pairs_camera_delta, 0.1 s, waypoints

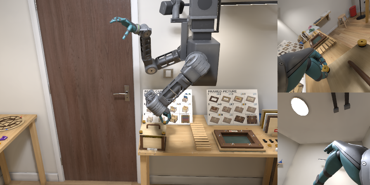R -120 -382 1491, -60 59 -54, -51 -81 -31, 96, tips 15 -12 123, 21 106 124, 4 106 125, -13 107 122. L 191 216 1836, 2 93 37, -98 -5 18, 15, tips 13 -34 124, 24 -67 126, 6 -62 125, -11 -43 55. Base. Camera 992, -3 -94 -35

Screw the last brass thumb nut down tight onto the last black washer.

R: position x=+0 y=-1 z=+0 rotation rx=+0.2 ry=+0.1 rz=+0.6 thumb thumb_x=+0 thumb_y=+0 thumb_z=+0 | L: position x=-4 y=-1 z=+0 rotation rx=+0.0 ry=+32.9 rz=+12.8 grip=-14 thumb thumb_x=+0 thumb_y=-2 thumb_z=-1 index index_x=-1 index_y=+8 index_z=-2 middle middle_x=+1 middle_y=+1 middle_z=-1 ring ring_x=+1 ring_y=+0 ring_z=+1 | base forward=+0 left=+0 turn_left=+0.0
